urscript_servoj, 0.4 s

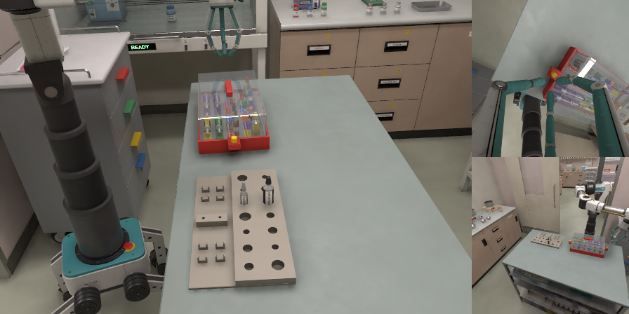R joints 88 5 -92 66 -94 99 -14, 539 60 150, -6 -21 -98, -26 -94 21, 24, tips 0 -18 199, 16 9 199, -16 9 199. Torso joints 464. Base. Camera 151 -1183 629, 26 78 -57, 94 -34 -4
servoj([1.5408, 0.0888, -1.6114, 1.1460, -1.6409, 1.7266, -0.2474])
rq_move(220)
set_thumb([0.000, -0.018, 0.199])
set_index([0.016, 0.009, 0.199])
set_middle([-0.016, 0.009, 0.199])
set_torso([0.464])
set_base([0.000, 0.000, 0.0000])

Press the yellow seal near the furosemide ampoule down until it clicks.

servoj([1.5506, 0.0807, -1.6064, 1.1363, -1.6346, 1.7373, -0.2503])
set_middle([-0.016, 0.008, 0.199])
set_base([0.000, 0.000, 0.0001])
